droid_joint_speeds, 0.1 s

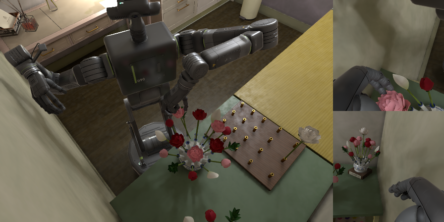R joints 137 141 -60 136 -49 102 -156, 94 -376 419, 26 44 -86, 96 -10 25, 96, tips 15 -12 123, 21 106 124, 4 106 125, -13 107 122, -28 104 102. L joints 122 40 -96 128 114 -58 -19, 291 44 365, 26 13 -96, 19 96 19, 49, tips 15 -14 124, 24 -78 126, 6 -78 125, -10 -43 56, -22 -42 51. Torso joints 384. Base. Camera 734 -155 1092, -53 18 -83, 37 93 -3

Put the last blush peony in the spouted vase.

[0.00, 0.00, 0.00, 0.00, 0.00, 0.00, 0.00, 0.00, 0.000, 0.000, 0.000, 0.000, 0.000, 0.000, 0.000, 0.000, 0.000, 0.000, 0.000, 0.000, 0.000, 0.000, 0.000, -0.11, 0.15, 0.03, 0.07, -0.03, 0.14, -0.09, 0.64, 0.000, 0.000, 0.000, 0.000, 0.000, 0.000, 0.000, 0.000, 0.000, 0.000, 0.000, 0.000, 0.000, 0.000, 0.000, 0.000, 0.000, 0.000, 0.00]
